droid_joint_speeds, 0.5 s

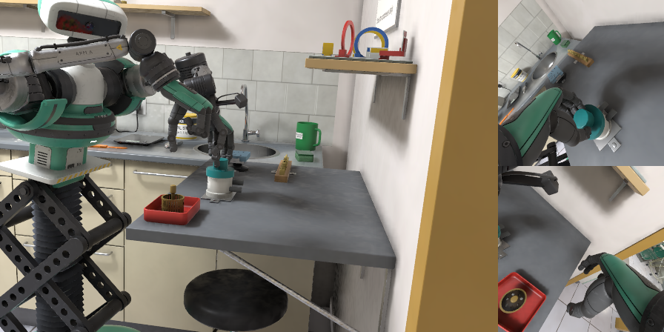R joints 119 72 -96 106 88 -67 22, 534 -285 180, 0 1 -100, 97 26 1, 70, tips 15 4 124, 24 89 126, 6 89 125, -10 40 66, -22 39 59. L joints 112 -3 -103 69 91 -115 150, 499 -15 99, 0 0 -100, -11 -99 0, 34, tips 15 -24 124, 21 -73 125, 4 -73 126, -12 -68 122, -28 -69 109. Torso joints 240. Base. Camera 893 -1155 348, -26 94 -21, 96 28 6

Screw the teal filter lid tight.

[0.04, 0.00, -0.04, 0.00, 0.01, 0.01, 0.00, 0.27, 0.000, 0.000, 0.000, 0.000, 0.000, 0.000, 0.000, 0.000, 0.000, 0.000, 0.000, 0.000, 0.000, 0.000, 0.000, 0.18, 0.14, -0.13, 0.39, -0.09, 0.32, -0.42, 0.84, 0.006, -0.055, -0.027, -0.001, 0.032, -0.011, -0.001, 0.019, -0.007, 0.000, 0.000, 0.000, 0.000, 0.002, 0.000, -0.001, 0.000, 0.000, 0.000]
